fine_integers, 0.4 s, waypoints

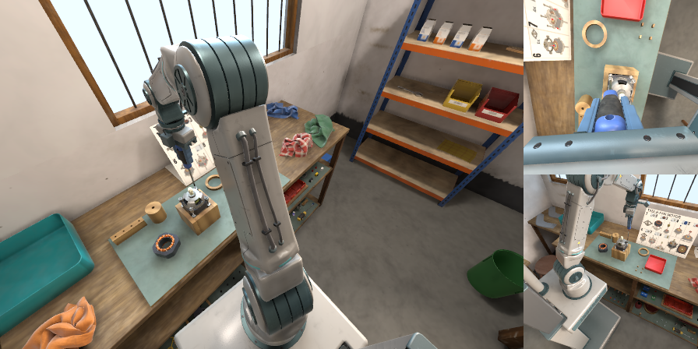R 551 -36 303, -1 0 -100, -94 -33 0, 31. Base. Camera -15 100 781, 53 -43 -73, -63 -77 0
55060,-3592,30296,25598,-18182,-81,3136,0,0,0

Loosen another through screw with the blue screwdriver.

55122,-3598,30332,15674,-27204,56,15,8,-2,1
